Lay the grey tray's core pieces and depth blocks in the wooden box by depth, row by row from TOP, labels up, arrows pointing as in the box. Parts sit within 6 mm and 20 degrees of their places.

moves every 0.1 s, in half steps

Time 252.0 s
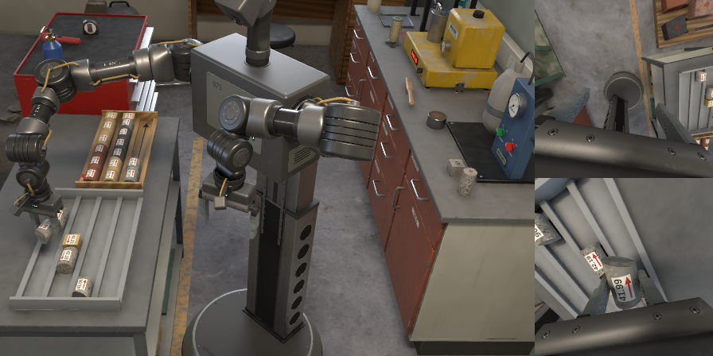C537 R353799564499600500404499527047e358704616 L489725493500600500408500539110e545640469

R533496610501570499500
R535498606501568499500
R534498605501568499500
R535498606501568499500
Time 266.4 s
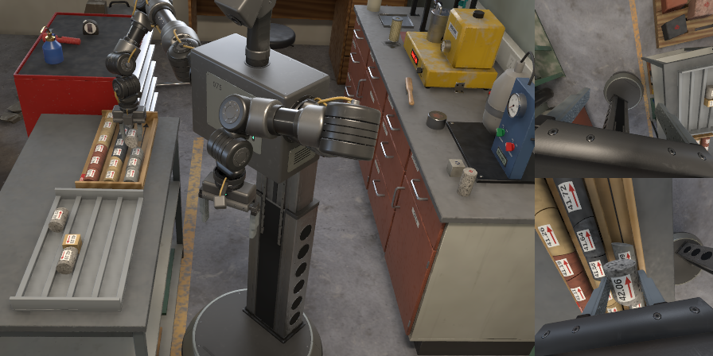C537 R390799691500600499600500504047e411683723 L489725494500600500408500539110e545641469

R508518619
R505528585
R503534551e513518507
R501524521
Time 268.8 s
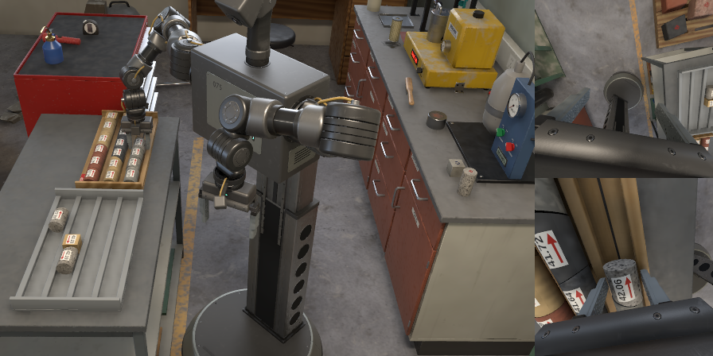C537 R391821706500600500600500504059e425705728 L489725493500600500408500539110e545641469

hold
hold
hold
hold
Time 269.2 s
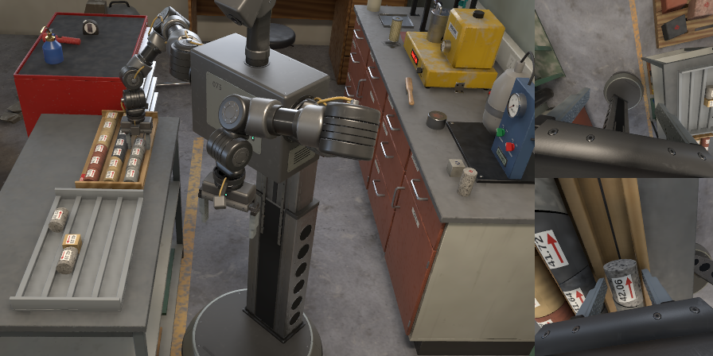C537 R391822706500600500600500504059e425705728 L489725493500600500408500539110e545641469

hold
R500480500
R500458500
R500438500
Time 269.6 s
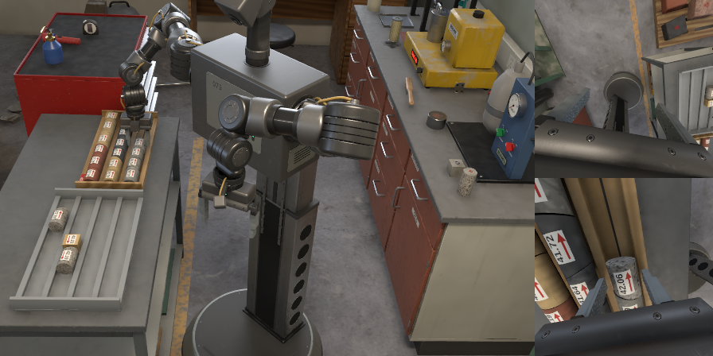C537 R391818706500600500600500504059e425702729 L489725494500600500408500539110e545641469

R499430493
R485438459e487468499
R468456422e453492487
R452478390e414510473
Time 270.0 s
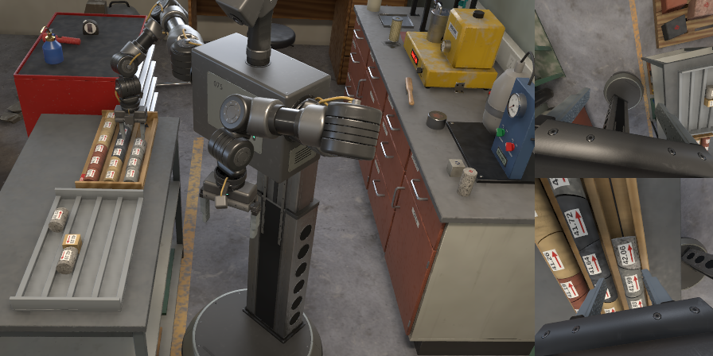C537 R388805698500600500600500504059e423695728 L490725494500600500408500539110e545640469

R445492374499500499500e387514457
R443498365e367512437
R443496368e355496413
R445498368e356492398
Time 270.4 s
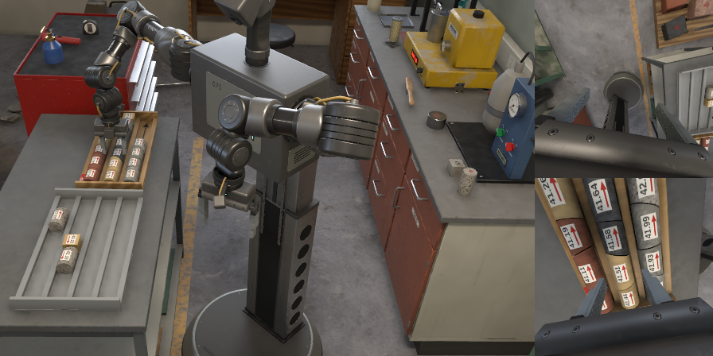C537 R375804669500600500600500504059e397696716 L489725494500600500408500539110e545640469

R450500364
R447500364
R445498368
R445498368
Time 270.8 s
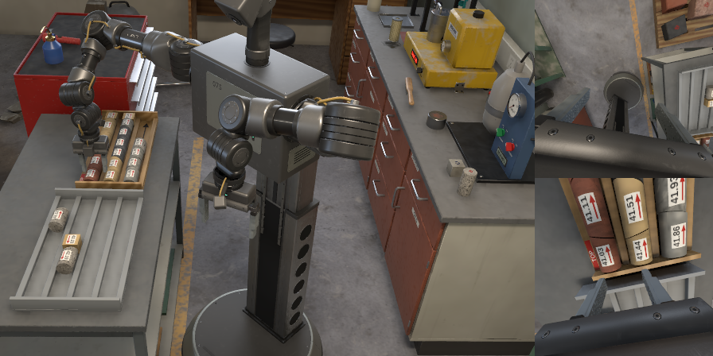C537 R365804641500600499600500504059e373697693 L489725493500600500408500539110e544640469

R447500367
R447500367
R445500365e447502364
R447502373
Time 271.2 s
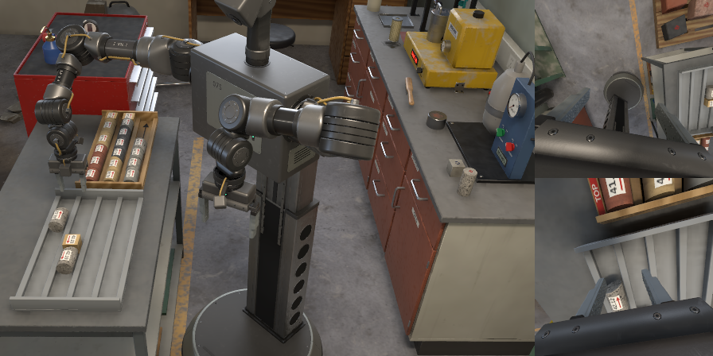C537 R354805614501600499600499504059e360699667 L489725493500600500408500539110e545640469

R451506382501498501500
R464516409
R475522438
R487516473
